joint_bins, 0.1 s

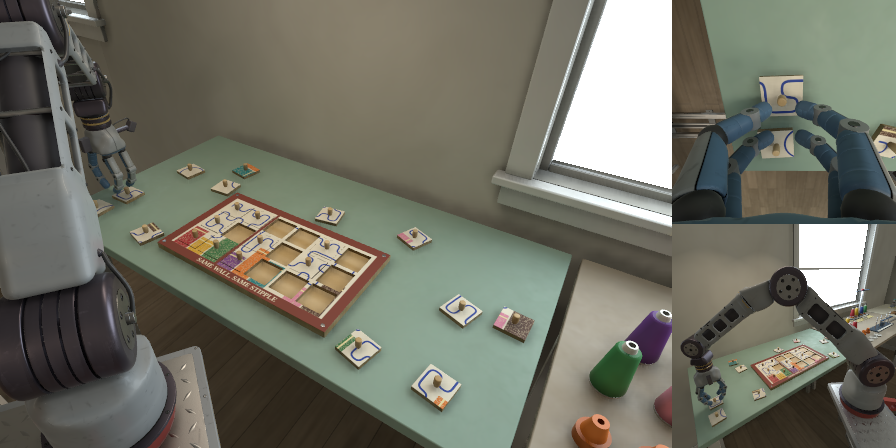R joints 2 40 85 0 55 143, 937 -18 54, -1 0 -100, -81 -58 1, 24, tips 18 -20 147, 18 20 146, -18 20 147, -18 -20 147. Torso joints 334. Base. Camera -123 -160 604, 74 -32 -59, -39 -92 1

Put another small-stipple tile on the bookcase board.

128 128 128 128 128 128 48 128 128 128 128 128 128 128 128 128 128 128 128 128 128 128 128
